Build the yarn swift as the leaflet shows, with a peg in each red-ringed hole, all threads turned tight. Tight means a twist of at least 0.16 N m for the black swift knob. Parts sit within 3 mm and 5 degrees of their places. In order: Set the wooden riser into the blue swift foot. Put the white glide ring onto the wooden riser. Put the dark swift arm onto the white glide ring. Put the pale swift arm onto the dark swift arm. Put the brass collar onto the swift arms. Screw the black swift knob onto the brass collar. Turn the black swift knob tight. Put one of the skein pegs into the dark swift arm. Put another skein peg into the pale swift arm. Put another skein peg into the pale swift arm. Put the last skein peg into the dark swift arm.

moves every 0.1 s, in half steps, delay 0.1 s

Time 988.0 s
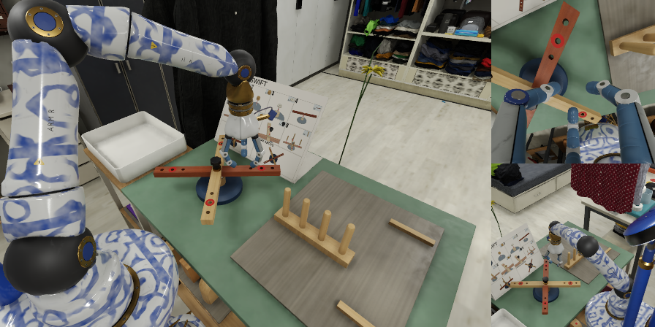C539 R502604379499600500504500400044t500470647i526515647m474515647e434516348

R596500432501460499500
R582504443501464499500
R563506458500468497500
R540508472499476499500
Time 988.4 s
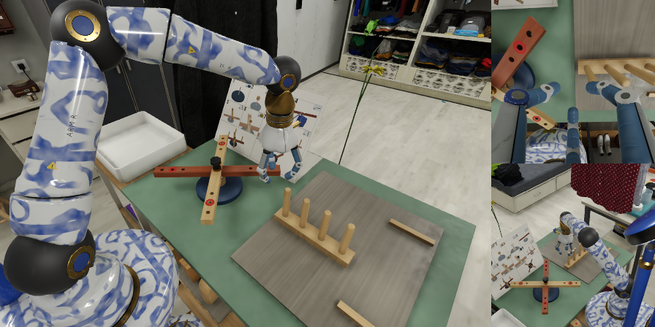C539 R522605366499600500532501405044t500470647i526515647m474515647e448518346

R521508484500486500500
R508506494501494499500
hold
hold
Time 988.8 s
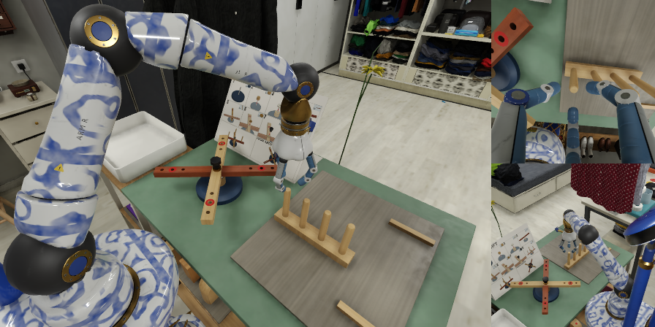C539 R526606363500600500541500409044t500470647i526515647m474515647e451519345

hold
R500508497t500503500i497498500m503499500
R500520497t500505500i495497500m504498500
R500538497t500505500m504497500
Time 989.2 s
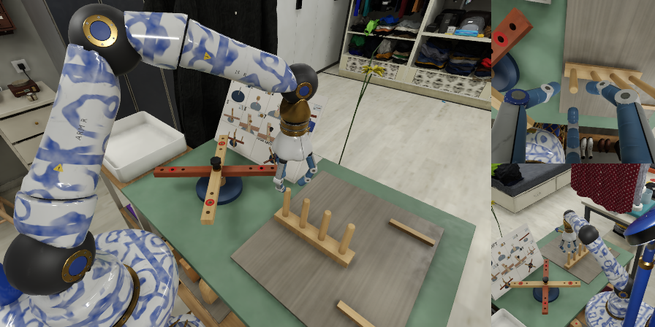C539 R526607363500600500541500409044t500470647i526515647m474515647e451519345

R500550497t500503499i496498499m504498499
R500552497t500508497i490495496m509494496
R499546499500498500500t500501500i499500500m501500500
R500532500t500499501e505516515
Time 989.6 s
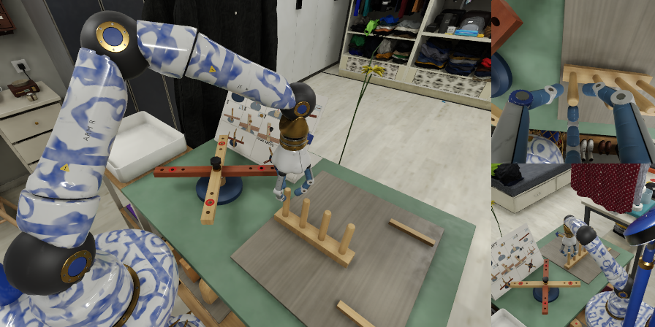C539 R526618362500600500541500409026t500478645i518510645m482510645e454522348

R500520500500500500500e502512513
Rm498501501e501504504
hold
hold
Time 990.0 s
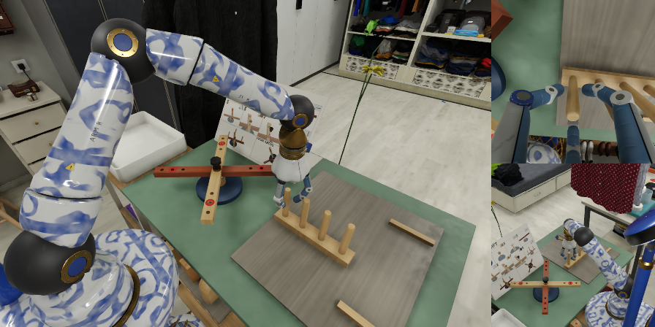C539 R526622362500600500541500409032t500476647i520512647m479512646e454524350

Ri501500500
Rt500503500i498498500m502499500
Rt500505500i496497500m504497500
Rt500505500
Rt500505500i495498500m504497500
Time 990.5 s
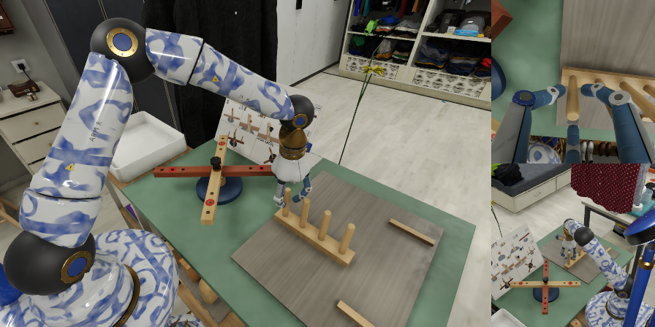C539 R526622362500600500541500409025t500480647i518510647m482510647e454524350

R500500500t500505500i495498500m505498500
Rt500505500i495498500m505498500
Rt500505500i495497500m505498500
Rt500503500i495497500m502498500
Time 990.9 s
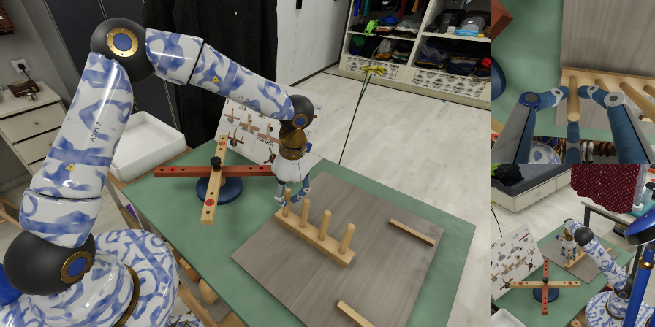C539 R526622362500600500541500409015t500485647i513508647m486509647e454524350

Rt500503498i495497497m505497497
Rt500507496i491495494m509494494
Rt500508495i489494493m512494493
Ri490494494m511494494
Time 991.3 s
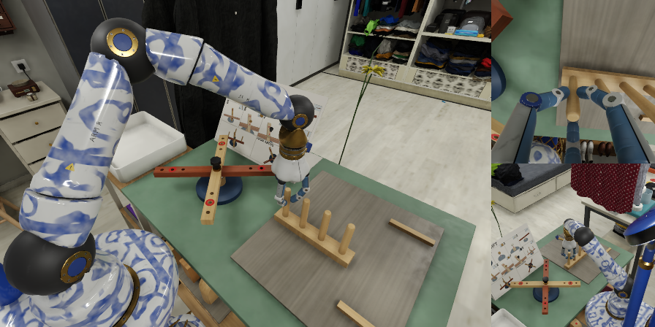C539 R526622362500600500541500409013t500486646i512507646m486508646e454524350

hold
Ri490494494
Rt500508496
R500498500i489494494m511494494
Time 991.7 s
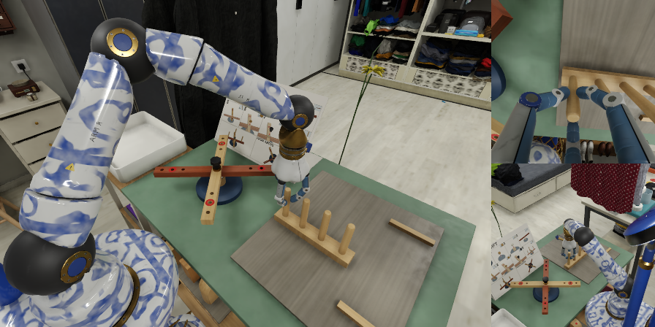C539 R526622362500600500541500409013t500486646i512507646m487508646e454524350

R500484500
R497468500t500509496m512494494
R487454504500498500500m512493494
R472446512500494500500
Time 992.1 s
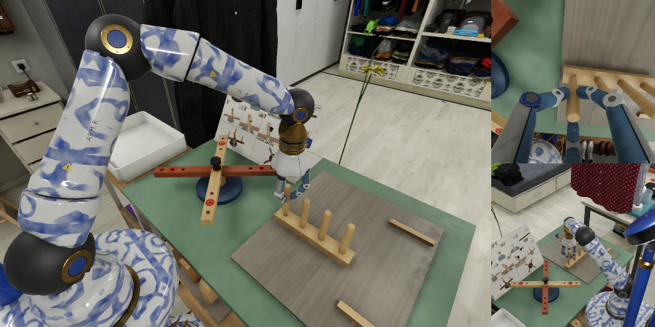C539 R525616363500600500542500409013t500486646i512507646m487508646e452521348

R441444524500486500500
R410446536500482500500
R391450545499480501500
R384454546499478501500
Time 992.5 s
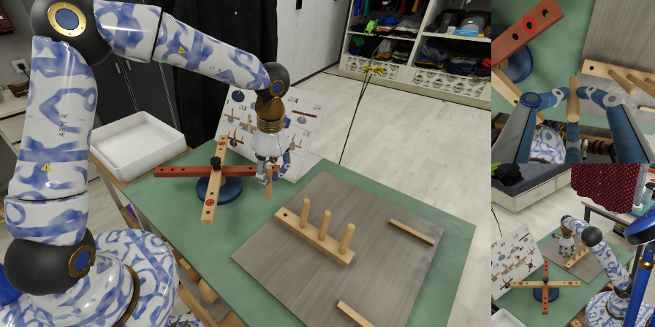C539 R511605368500600501551500414013t500486646i512507646m487508646e442514343

R379458548499478501500
R376462548499480501500
R378466549499480501500
R377468551499480501500e462484458
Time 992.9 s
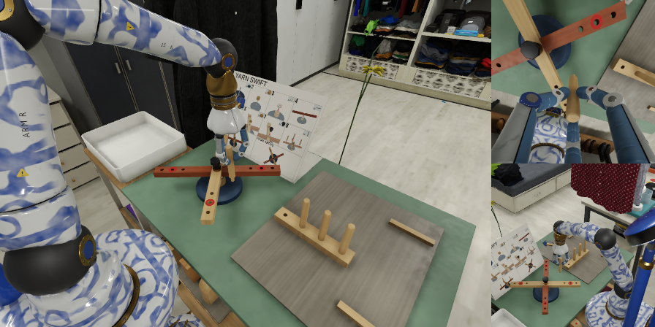C539 R481596380501600500565500424013t500486646i512507646m487508646e426504328

R375474549499480501500e468490467
R374478551500478503500e474494475
R378486549500478503500
R384494546500478503500
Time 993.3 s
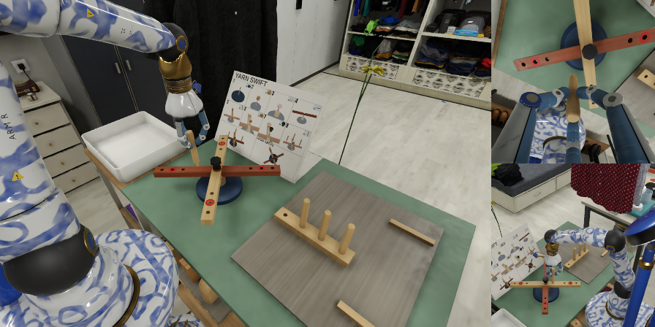C539 R458591389500600500575500434013t500486646i512507646m487508646e421503322

R400508540501480501500
R424520530501482501500
R455524518499488501500
R480522509
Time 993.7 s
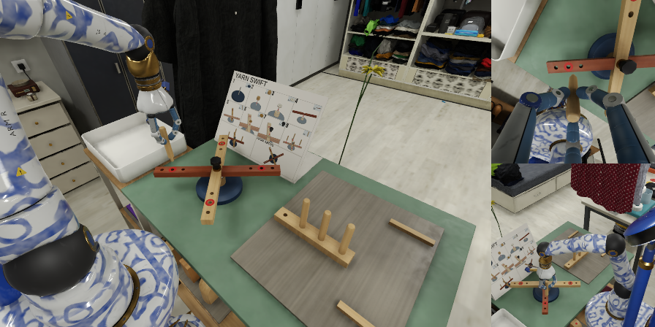C539 R439594397500600500583499445013t500486646i512507646m487507646e416504323

R494514503501498501500
hold
hold
hold
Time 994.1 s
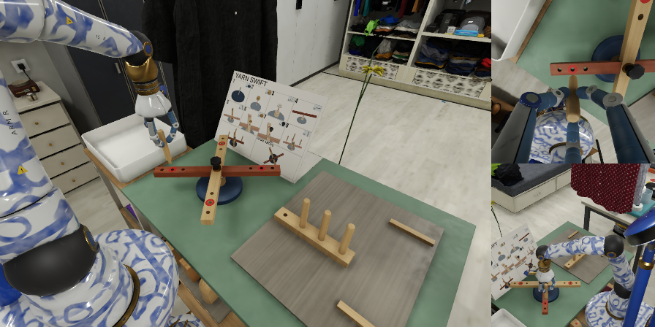C539 R437596397500600500584500446013t500486646i512507646m487508646e414504325

R500508503
R500518506497500500500
R497526509
R497532509497500500500
